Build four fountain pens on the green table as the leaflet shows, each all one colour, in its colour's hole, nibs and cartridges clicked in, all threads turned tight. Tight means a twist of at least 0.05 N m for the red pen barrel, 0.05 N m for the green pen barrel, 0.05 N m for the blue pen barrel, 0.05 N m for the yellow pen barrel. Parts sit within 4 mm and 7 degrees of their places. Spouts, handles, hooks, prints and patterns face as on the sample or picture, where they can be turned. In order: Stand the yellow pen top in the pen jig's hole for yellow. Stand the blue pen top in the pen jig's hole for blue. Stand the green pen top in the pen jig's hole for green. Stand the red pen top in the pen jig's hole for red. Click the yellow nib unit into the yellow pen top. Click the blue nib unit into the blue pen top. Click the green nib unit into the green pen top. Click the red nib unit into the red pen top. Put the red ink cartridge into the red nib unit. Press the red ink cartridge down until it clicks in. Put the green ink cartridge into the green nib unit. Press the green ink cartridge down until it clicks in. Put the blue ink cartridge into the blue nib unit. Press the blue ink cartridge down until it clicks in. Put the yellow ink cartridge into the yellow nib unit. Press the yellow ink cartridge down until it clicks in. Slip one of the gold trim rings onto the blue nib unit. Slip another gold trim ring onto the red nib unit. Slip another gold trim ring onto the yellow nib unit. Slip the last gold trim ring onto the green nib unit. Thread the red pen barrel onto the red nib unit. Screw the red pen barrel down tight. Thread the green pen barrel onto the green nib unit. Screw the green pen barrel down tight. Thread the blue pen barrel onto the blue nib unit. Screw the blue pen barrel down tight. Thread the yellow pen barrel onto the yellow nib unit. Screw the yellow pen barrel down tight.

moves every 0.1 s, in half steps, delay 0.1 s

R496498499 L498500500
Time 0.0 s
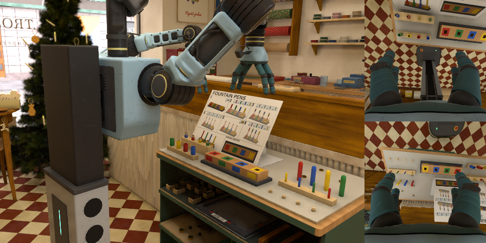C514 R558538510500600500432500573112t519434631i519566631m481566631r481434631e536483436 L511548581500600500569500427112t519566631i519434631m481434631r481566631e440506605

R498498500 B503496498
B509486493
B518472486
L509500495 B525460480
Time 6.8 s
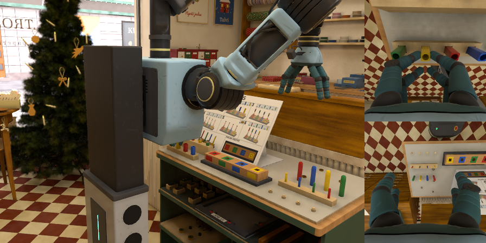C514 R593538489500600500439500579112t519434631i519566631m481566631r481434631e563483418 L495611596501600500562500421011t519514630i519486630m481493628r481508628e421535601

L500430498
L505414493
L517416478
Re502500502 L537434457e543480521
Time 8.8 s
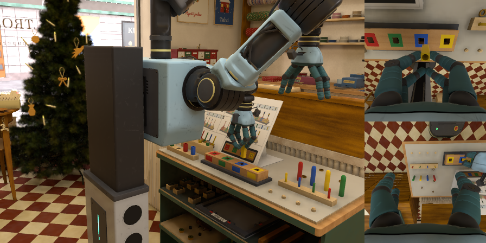C514 R593538488500600500439500579112t519434631i519566631m481566631r481434631e563484418 L560593526499600501562502421011t519514630i519487630m481494628r481507628e509528578

L534512461
L515516482
L505514493498502498500
hold
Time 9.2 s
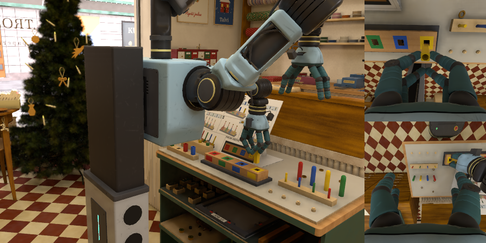C514 R593538488500600500439500579112t519434631i519566631m481566631r481434631e563484418 L566595519499600500562501421011t519514630i519487630m481494628r481507628e513530572

L500504498
L498502500500500498500
hold
hold
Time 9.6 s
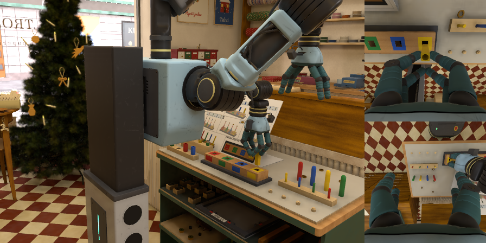C514 R593538488500600500439500579112t519434631i519566631m481566631r481434631e563484418 L567596518500600500561500421011t519514630i519487630m481494628r481507628e513531572

hold
hold
hold
L496498499
hold
hold
L496498501
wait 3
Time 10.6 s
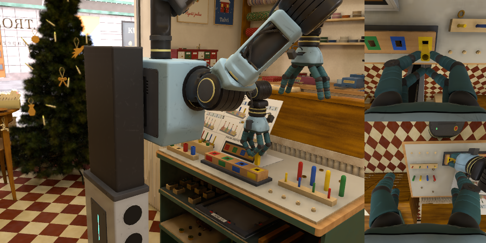C514 R593538488500600500439500579112t519434631i519566631m481566631r481434631e563484418 L566596518500600500561500421011t519514630i519487630m481494628r481507628e513530572

L500510502
L499522504
L499530504
L498534502
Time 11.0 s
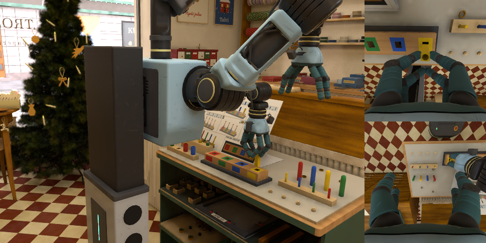C514 R593538488500600500439500579112t519434631i519566631m481566631r481434631e563484418 L567599519500600500561500421011t519514630i519487630m481494628r481507628e513532572

L498540502
L498546500
L498542500
L498532502
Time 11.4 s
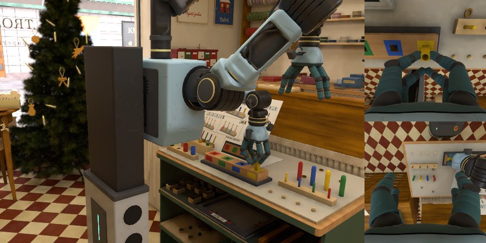C514 R593538488500600500439500579112t519434631i519566631m481566631r481434631e563484418 L567606519500600500561500421011t519514630i519487630m481494628r481507628e513535571

L498518502
hold
hold
hold
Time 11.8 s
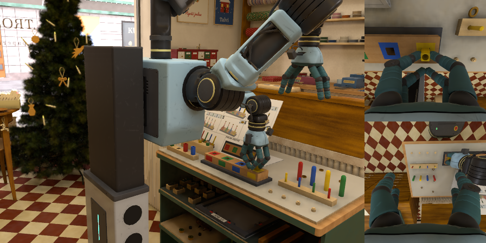C514 R593538488500600500439500579112t519434631i519566631m481566631r481434631e563484418 L567608519500600500561500421011t519514630i519487630m481494628r481507628e513537571

Lt500495499i500510497m500503499r500497499
Lt500498500i500503499m500501500r500499500
Lt500501500i500499500m500499500r500501500
Lt500503500i500497500m500497500r500503500
Lt500505500i500495500m500495500r500505500
Lt500510500i500490500m500487502r500512502
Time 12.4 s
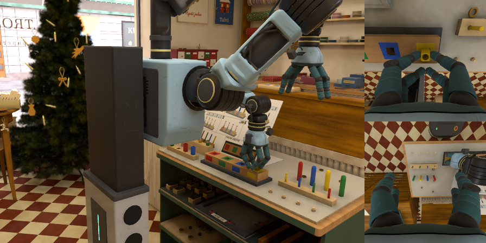C514 R593538488500600500439500579112t519434631i519566631m481566631r481434631e563484418 L567608519500600500561500421017t519517631i519484631m481492628r481510628e513537571

Lt500507500i500492500m500487502r500512502
Lm500488502r500511502
hold
Lm500496501r500504501
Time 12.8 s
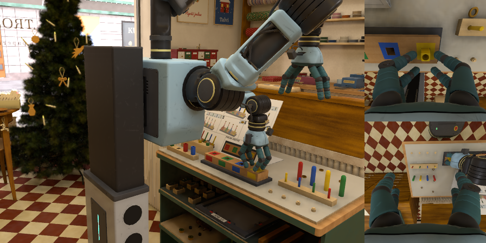C514 R593538488500600500439500579112t519434631i519566631m481566631r481434631e563484418 L567608519500600500561500421032t519524631i519476631m481478630r481522630e513537571

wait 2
L498496500
L498486500m500499500
L496472499
L491454505
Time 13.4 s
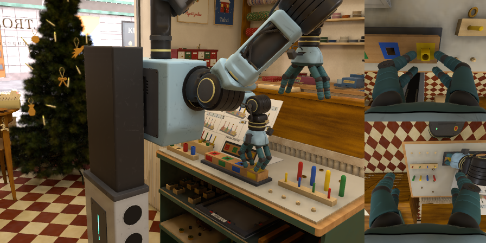C514 R593538488500600500439500579112t519434631i519566631m481566631r481434631e563484418 L567607519500600500561500421032t519524631i519476631m481477631r481523631e513536571

L484446512
L465454533e478468539
L443472554
L419488581
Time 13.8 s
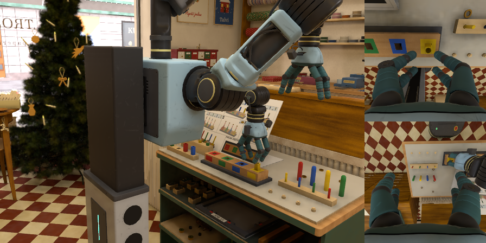C514 R593538488500600500439500579112t519434631i519566631m481566631r481434631e563484418 L564599522501600500561500421032t519524631i519476631m481476631r481523631e510531578

L400498598
L386500610500500502500
L382500616
L380500615
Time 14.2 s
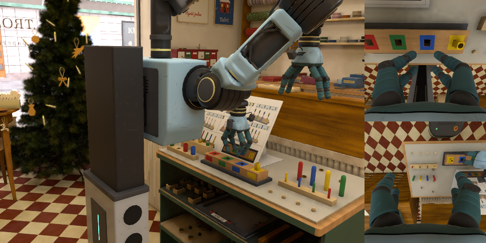C514 R593538488500600500439500579112t519434631i519566631m481566631r481434631e563484418 L548599538501600500561499421032t519524631i519476631m481476631r481523631e493528595

L380500615
L380500615
L382500616e333496548
L389502607e338498530
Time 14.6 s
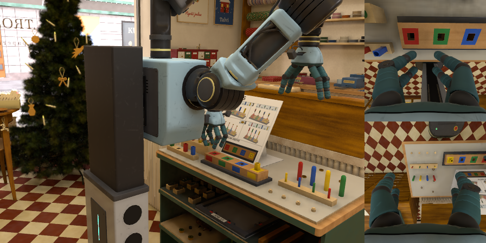C514 R593538488500600500439500579112t519434631i519566631m481566631r481434631e563484417 L528598558501600500561499421032t519524631i519476631m481476631r481523631e467528607

L401504594
L423512571
L446526551
L470544528
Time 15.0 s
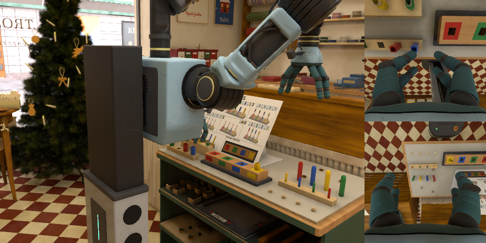C514 R592537488500600500439500579112t519434631i519566631m481566631r481434631e563483418 L513600573501600500561499421032t519524631i519476631m481476631r481523631e445529609

L486556512
L495552503
L498540500
L498526498
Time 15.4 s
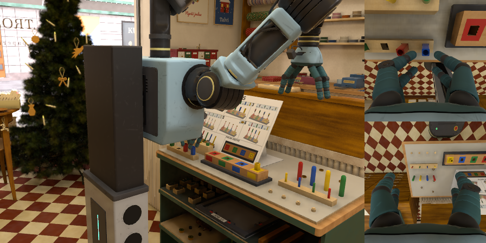C514 R593538489500600500439500579112t519434631i519566631m481566631r481434631e563483418 L511608575500600500561500421032t519524631i519476631m481476631r481523631e445532609

L498514498
L498508498
L498504500
hold
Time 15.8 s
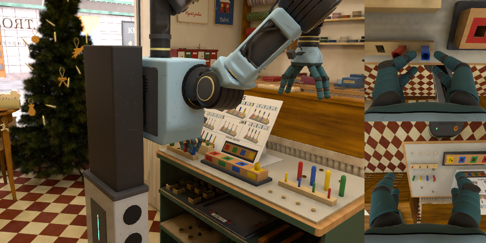C514 R593538488500600500439500579112t519434631i519566631m481566631r481434631e563483418 L510611575500600500561500421032t519524631i519476631m481476631r481523631e445533609

hold
hold
Lt500490500i500511500m500510500r500490500
Lt500497499i500504499m500504499r500496499
Lt500497500i500503500m500503500r500497500
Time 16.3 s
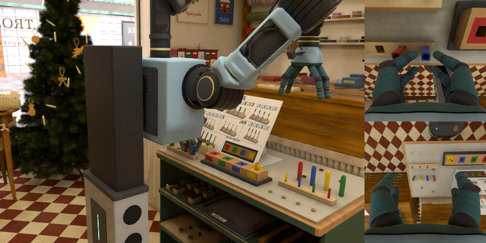C514 R593538488500600500439500579112t519434631i519566631m481566631r481434631e563483418 L510611575500600500561500421021t519519631i519481631m481481631r481518631e445533609

Lt500496500i500504500m500504500r500496500
Lt500497501i500503501m500503501r500497501
Lt500496500i500504500m500504500r500496500
Lt500499500i500501500m500501500r500499500
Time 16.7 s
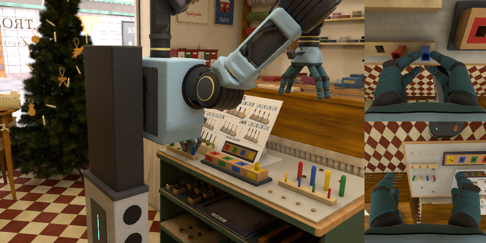C514 R593538488500600500439500579112t519434631i519566631m481566631r481434631e563483418 L510611575500600500561500421016t519516631i519484631m481484631r481516631e445533609

L498498500t500495499i500506498m500506498r500494498
L498488500t500492497i500511496m500511496r500489496
L498472498t500491497i500513495m500512495r500488495
L500444498t500493497
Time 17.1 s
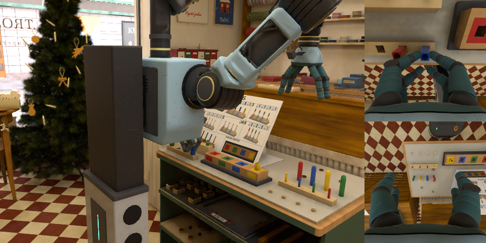C514 R593538488500600500439500579112t519434631i519566631m481566631r481434631e563483418 L510610575500600500561500421011t519513630i519486630m481492628r481507628e445533609

L503420496t500492497i500513495m500505498r500495498
L512414488e508464499
L524424473e534466501
L550448451e579472502
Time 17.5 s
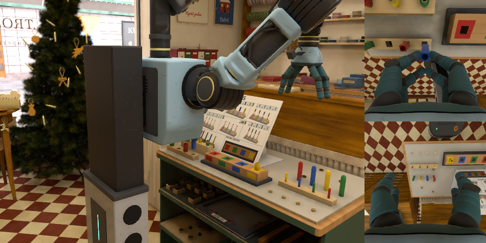C514 R593538488500600500439500579112t519434631i519566631m481566631r481434631e563484418 L512597574500600500561500421011t519513630i519486630m481493628r481506628e445528608

L573470430e616480497
L594488413e643480487
L604496400
L611498393
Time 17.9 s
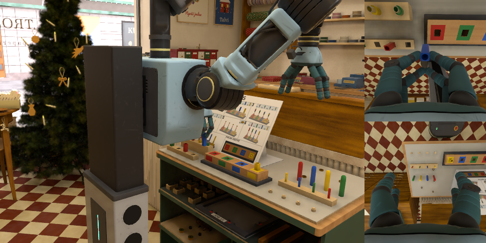C514 R593538489500600500439500579112t519434631i519566631m481566631r481434631e563484418 L526593561499600501561501421011t519513630i519486630m481493628r481506628e467524607

L612498389
L609498391
L605500396
L590502412
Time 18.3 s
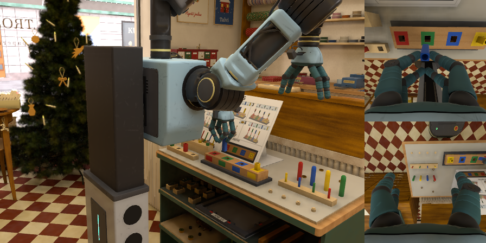C514 R593538488500600500439500579112t519434631i519566631m481566631r481434631e563484418 L543593545499600501561501421011t519513630i519486630m481493628r481506628e486524599

L569504431
L543510458
L521514479
L507514493
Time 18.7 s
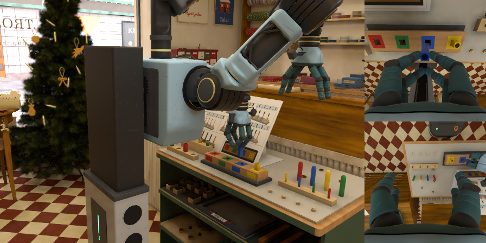C514 R593538488500600500439500579112t519434631i519566631m481566631r481434631e563484418 L555594534499600500561501421011t519513630i519486630m481493628r481506628e502526587

L502512498
hold
hold
L498500500
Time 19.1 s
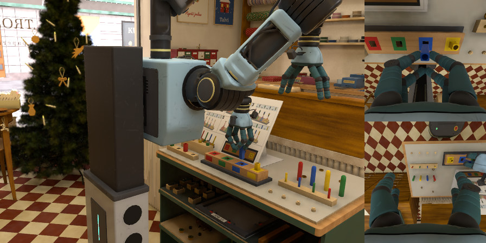C514 R593538488500600500439500579112t519434631i519566631m481566631r481434631e563484418 L555596534500600500561500421011t519513630i519486630m481493628r481506628e502527587

hold
hold
L498512502
L498522502
L498532500
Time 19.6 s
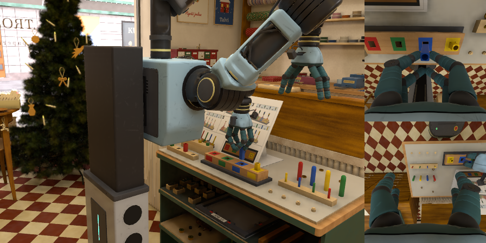C514 R593538488500600500439500579112t519434631i519566631m481566631r481434631e563484418 L555597534500600500561500421011t519513630i519486630m481493628r481506628e502528587

L498534500
L498540498
L500546500
L498542500
